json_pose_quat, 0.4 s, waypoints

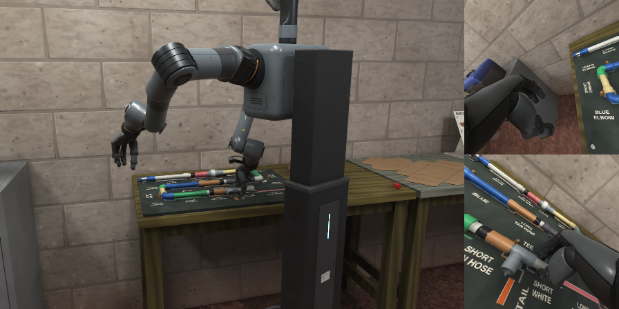R 271 10 28, 2 4 -100, 89 -46 0, 12, tips 11 31 123, 25 59 125, 6 60 124, -14 43 56. L 383 453 186, 0 2 -100, -99 -14 0, 56, tips 16 -11 123, 27 -83 124, 6 -83 124, -13 -40 67. Base. Camera -920 1020 543, 76 -61 -23, -63 -78 0
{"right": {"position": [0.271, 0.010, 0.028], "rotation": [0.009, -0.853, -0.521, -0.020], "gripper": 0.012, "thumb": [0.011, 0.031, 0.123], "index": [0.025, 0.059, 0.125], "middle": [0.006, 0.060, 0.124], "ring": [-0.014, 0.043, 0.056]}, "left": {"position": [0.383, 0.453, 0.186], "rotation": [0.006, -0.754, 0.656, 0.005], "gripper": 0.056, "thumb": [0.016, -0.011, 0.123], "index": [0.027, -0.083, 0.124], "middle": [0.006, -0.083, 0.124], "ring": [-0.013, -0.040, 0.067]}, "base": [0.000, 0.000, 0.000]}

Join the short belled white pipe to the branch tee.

{"right": {"position": [0.276, 0.023, 0.028], "rotation": [0.015, -0.852, -0.523, -0.026], "gripper": 0.000, "thumb": [0.021, 0.061, 0.111], "index": [0.024, 0.043, 0.118], "middle": [0.006, 0.045, 0.117]}, "left": {"position": [0.384, 0.456, 0.184], "rotation": [0.004, -0.754, 0.656, 0.005], "middle": [0.006, -0.084, 0.124]}, "base": [0.000, 0.000, 0.001]}
